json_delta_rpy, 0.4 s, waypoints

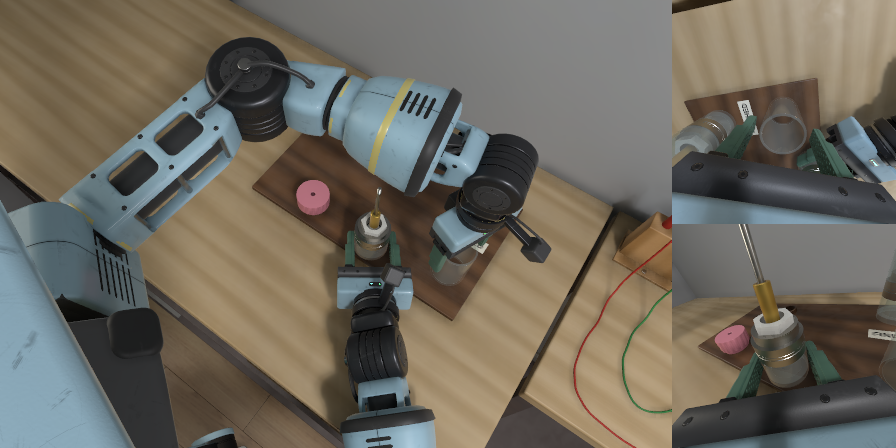R 486 296 37, 33 91 -26, 94 -34 0, 57. L 592 214 91, -1 0 -100, -98 -20 1, 74. Base. Camera 310 -16 774, 16 43 -89, 94 -33 1

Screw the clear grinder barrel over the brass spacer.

{"right": {"position": {"x": -0.7, "y": -0.5, "z": 0.7}, "rotation": {"roll": -0.4, "pitch": 0.1, "yaw": 0.5}, "grip": 0.42}, "left": {"position": {"x": 0.0, "y": 0.0, "z": -6.0}, "rotation": {"roll": 0.0, "pitch": -0.3, "yaw": -0.9}}, "base": {"forward": -1.0, "left": 0.0, "turn_left": 0.0}}
